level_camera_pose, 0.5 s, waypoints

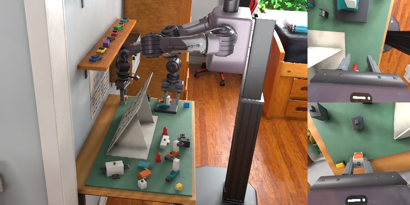R -144 910 1872, 0 100 0, -26 1 -97, 27. L 128 815 1647, 0 100 0, 99 0 -15, 51. Base. Camera 954, 2 45 89, 100 -4 0
R464727718500600500474501403027 L532704662500600500599500485051 B500500500

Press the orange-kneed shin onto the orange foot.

R467724719500600501480501402022
